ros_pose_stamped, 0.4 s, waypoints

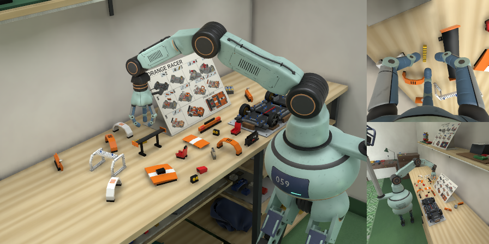R 145 -631 102, -1 1 -100, 74 67 0, 36, tips 0 -26 146, 22 12 147, -23 13 146. Base. Camera 1217 626 928, -64 -62 -45, -67 74 -5
pose: {position: {x: 0.1445, y: -0.6314, z: 0.1020}, orientation: {x: -0.406, y: -0.914, z: -0.002, w: 0.004}}
gripper: {position: 0.0357}
thumb: {thumb_x: 0.0000, thumb_y: -0.0262, thumb_z: 0.1462}
index: {index_x: 0.0219, index_y: 0.0124, index_z: 0.1466}
middle: {middle_x: -0.0227, middle_y: 0.0131, middle_z: 0.1465}
base: {forward: 0.0000, left: 0.0000, turn_left: 0.000}

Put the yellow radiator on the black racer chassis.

pose: {position: {x: 0.1612, y: -0.6485, z: 0.0750}, orientation: {x: -0.190, y: -0.982, z: 0.001, w: 0.003}}
gripper: {position: 0.0354}
thumb: {thumb_x: 0.0000, thumb_y: -0.0260, thumb_z: 0.1462}
index: {index_x: 0.0222, index_y: 0.0134, index_z: 0.1468}
middle: {middle_x: -0.0228, middle_y: 0.0132, middle_z: 0.1464}
